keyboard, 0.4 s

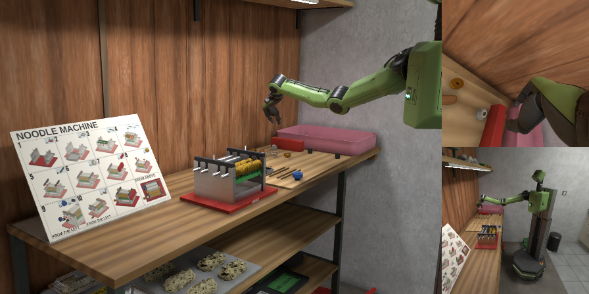R 252 320 1982, 39 89 25, -53 0 85, 18, tips 15 24 125, 15 70 126, 7 43 74, -10 40 66. Base. Camera 469, 0 22 98, 100 0 0

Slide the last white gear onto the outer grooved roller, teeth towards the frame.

> f13 w1
